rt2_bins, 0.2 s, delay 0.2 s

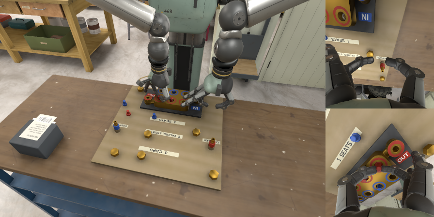R 416 -32 59, -3 -3 -100, -66 -75 4, 6, tips 0 -15 128, 23 78 145, 0 10 130, -23 78 145. L 492 187 121, 1 -4 -100, -4 100 -4, 24, tips 0 21 128, 23 -101 131, 0 -20 130, -23 -103 129. Base. Camera 1013 140 618, -68 -18 -71, -24 97 -2

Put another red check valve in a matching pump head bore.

0 128 128 128 128 128 128 245 128 126 129 128 128 128 128 132 130 128 128 128 128 128 128 128 128 128 206 128 128 128 128 128 128 128 128 128 128 128 128 128 128 128
